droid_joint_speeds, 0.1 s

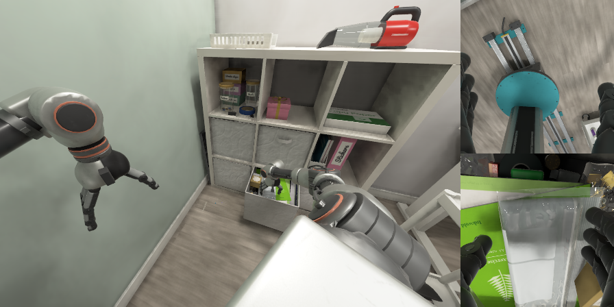R joints 22 60 -46 58 72 -56 -47, 435 -724 324, 4 -4 -100, 79 62 0, 97, tips 0 -58 145, 23 57 147, 0 57 147, -23 57 147. L joints 93 8 -73 84 -89 108 -13, 483 -29 814, 0 0 -100, 0 -100 0, 126, tips 0 76 145, 23 -74 147, 0 -74 147, -23 -74 147. Torso joints 399. Base. Camera 114 -59 1145, 59 -55 -59, -68 -73 0

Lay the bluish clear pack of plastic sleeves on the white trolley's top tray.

[0.03, -0.07, -0.01, -0.13, 0.00, 0.03, -0.07, 0.23, 0.000, 0.000, 0.000, 0.000, 0.000, 0.000, 0.000, 0.000, 0.000, 0.000, 0.000, 0.000, 0.00, 0.00, 0.00, 0.00, 0.00, 0.00, 0.00, 0.00, 0.000, 0.000, 0.000, 0.000, 0.000, 0.000, 0.000, 0.000, 0.000, 0.000, 0.000, 0.000, 0.000, 0.000, 0.000, 0.00]
